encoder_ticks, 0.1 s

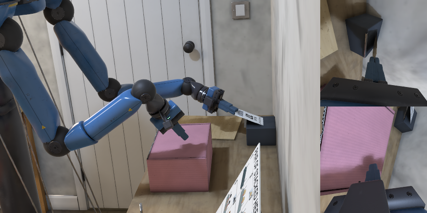R joints -9 11 112 18 -93 -106, 561 -66 169, 42 38 -82, 73 40 56, 0. L joints 18 18 74 62 -49 -150, 708 268 122, 84 -43 -34, 37 0 93, 0. Torso joints 696. Base. Camera 817 -1495 801, -21 92 -34, 98 19 -10
1942,2174,3320,2254,995,841,0,2257,2251,2886,2756,1489,341,0,696,0,0,2048

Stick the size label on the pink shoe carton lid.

1942,2173,3320,2253,995,841,0,2260,2213,3005,2701,1445,428,0,697,0,0,2048
